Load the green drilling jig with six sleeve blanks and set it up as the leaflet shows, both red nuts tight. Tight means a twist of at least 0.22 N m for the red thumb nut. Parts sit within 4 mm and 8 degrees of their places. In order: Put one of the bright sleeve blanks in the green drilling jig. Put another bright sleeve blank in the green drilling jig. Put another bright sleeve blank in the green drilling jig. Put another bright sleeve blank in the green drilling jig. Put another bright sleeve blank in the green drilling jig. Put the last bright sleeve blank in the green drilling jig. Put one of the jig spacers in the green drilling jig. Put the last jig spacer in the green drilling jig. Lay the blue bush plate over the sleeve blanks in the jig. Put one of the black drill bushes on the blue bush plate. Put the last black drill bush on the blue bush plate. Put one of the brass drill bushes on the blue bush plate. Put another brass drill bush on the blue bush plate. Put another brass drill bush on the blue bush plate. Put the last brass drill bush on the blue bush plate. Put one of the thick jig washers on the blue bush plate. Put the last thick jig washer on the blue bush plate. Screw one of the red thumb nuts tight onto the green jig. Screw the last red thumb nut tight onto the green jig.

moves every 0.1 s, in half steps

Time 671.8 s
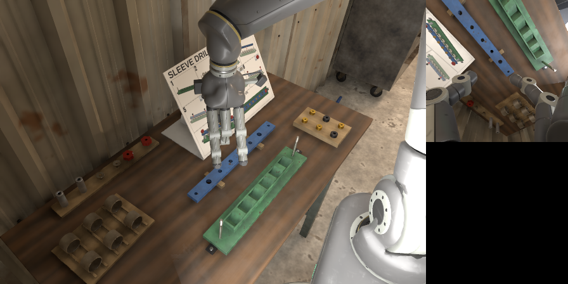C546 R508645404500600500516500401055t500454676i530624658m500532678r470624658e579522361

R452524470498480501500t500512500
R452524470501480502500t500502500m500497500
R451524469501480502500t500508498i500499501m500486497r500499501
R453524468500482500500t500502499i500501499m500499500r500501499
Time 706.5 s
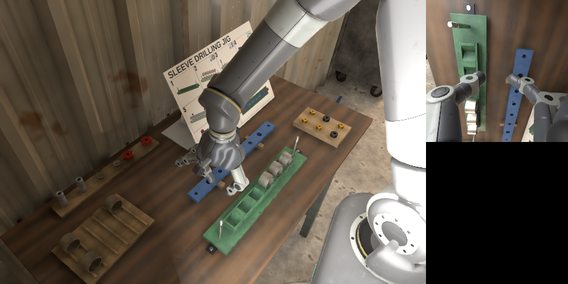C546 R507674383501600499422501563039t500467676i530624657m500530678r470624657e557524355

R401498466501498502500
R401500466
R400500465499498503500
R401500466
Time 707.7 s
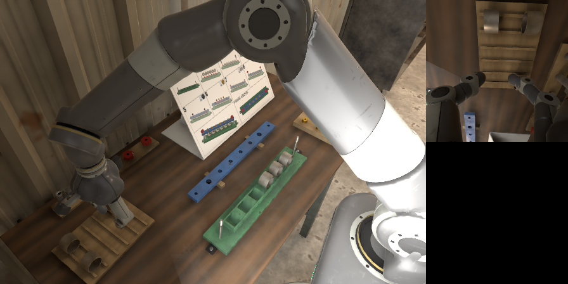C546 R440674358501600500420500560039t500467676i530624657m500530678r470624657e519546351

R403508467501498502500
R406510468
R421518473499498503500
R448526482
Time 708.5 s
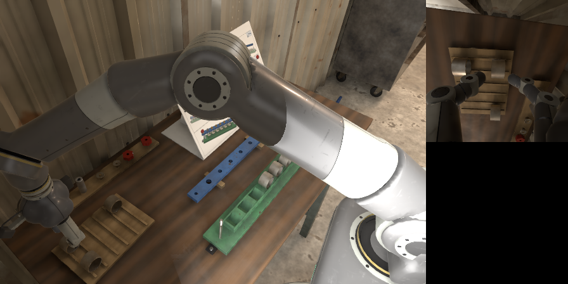C546 R417679350500600500419500559039t500467676i530624657m500530678r470624657e504564346

hold
R500508500
R500522500
R500532500
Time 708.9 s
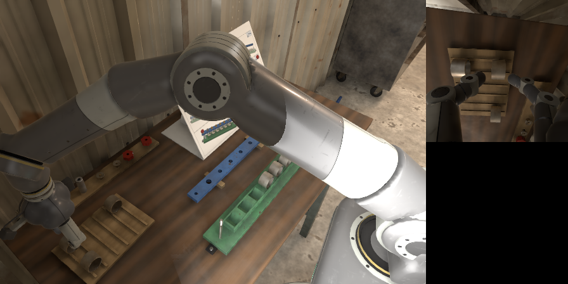C546 R417682350500600500419500559039t500467676i530624657m500530678r470624657e503564346

R500536500500502500500
R502534499e491520508
R500528500
R500518500
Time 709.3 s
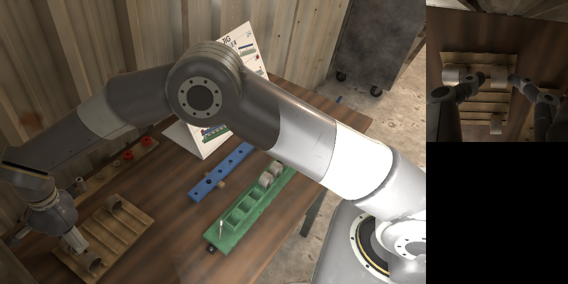C546 R417689349500600500420500560039t500467676i530624657m500530678r470624657e501569347

hold
R500500500
hold
hold
Rt500505500m500495500
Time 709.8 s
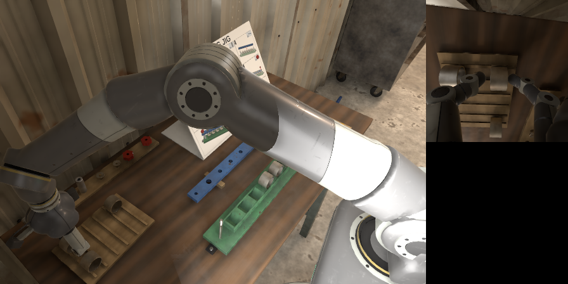C546 R417690349500600500420500560039t500467676i530624657m500530678r470624657e501569347

hold
Rt500505500m500495500
Rt500505500m500495500
Rt500505500m500495500
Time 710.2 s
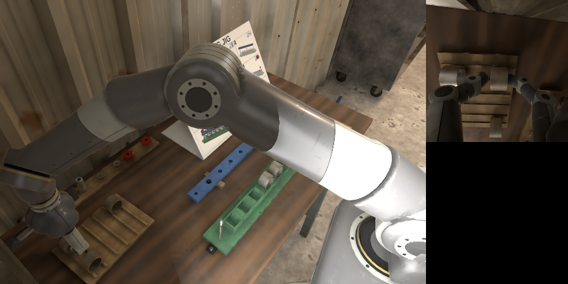C546 R417690349500600500420500560027t500473676i530624657m500524678r470624657e501569347

Rt500505500m500495500
Rt500505500m500495500
Rt500505500m500495500
Rt500505500m500495500
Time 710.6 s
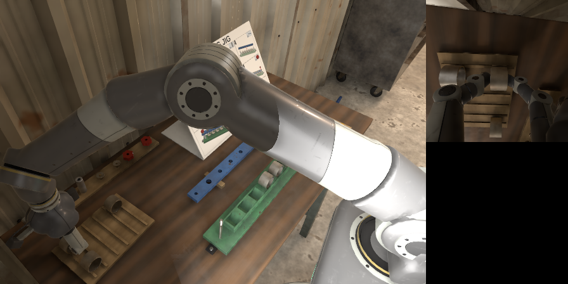C546 R417690349500600500420500560016t500479676i530624657m500518678r470624657e501569347

Rt500505500m500495500
Rt500505500m500495500
Rt500505500m500495500
Rt500505500m500495500
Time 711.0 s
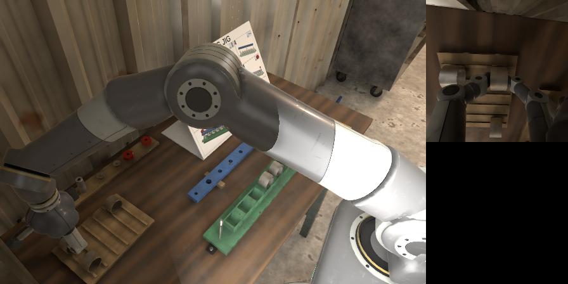C546 R417690349500600500420500560006t500483676i530624657m500513678r470624657e501569347

Rt500505500m500495500
Rt500505500m500495500
Rt500505500m500496500
Rt500503498i500500501m500494497r500500501
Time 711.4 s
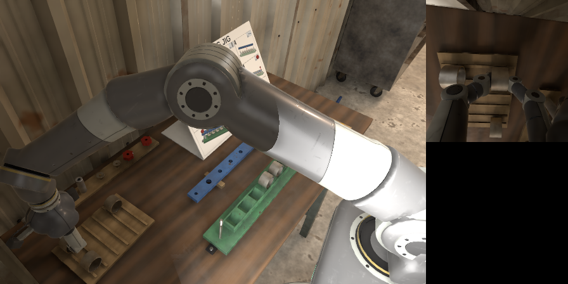C546 R417690349500600500420500560000t500488676i530624657m500509679r470624657e501569347

Rt500510495i500496504m500482491r500496504
R503488501t500517490i500493506m500471483r500493506
R503470501t500519490i500493506m500470482r500493506
R521460504500498500500t500519490i500492506r500492506
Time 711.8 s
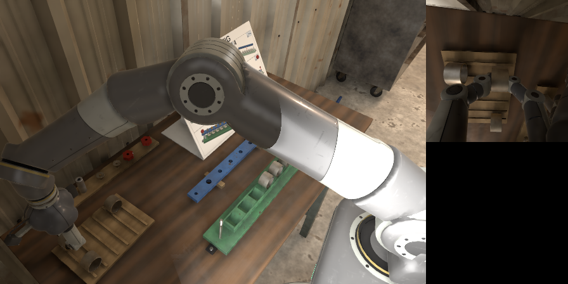C546 R417686350499600500420500559000t500490674i530618662m500507677r470618662e502567347

R550460510i500492506r500492506
R574466519500498500500i500492506r500492506
R592476524i500492505r500492505
R599484529i500492505r500492505
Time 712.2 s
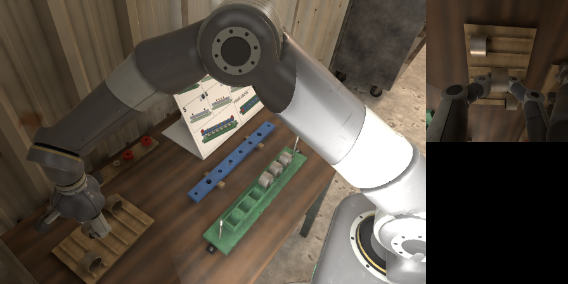C546 R435680354499600500419499558000t500490674i530609669m500507677r470609669e513552350

R600488531501502497500i500492505r500492505
R599490529i500492505r500492505
R599494529499502498500i500493504r500493504
R600494531
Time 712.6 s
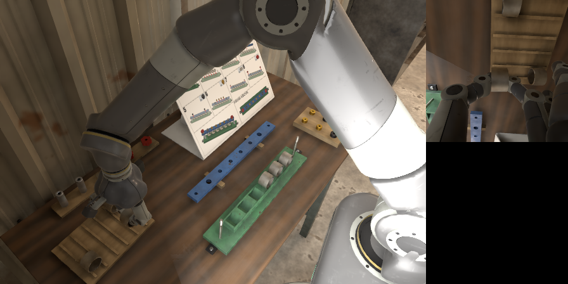C546 R457678361499600500420499559000t500490674i530600674m500507677r470600674e526540353

R600494531499502498500
R601496528i500498501r500498501
R599496529499502498500
R600496531499504498500e557472510
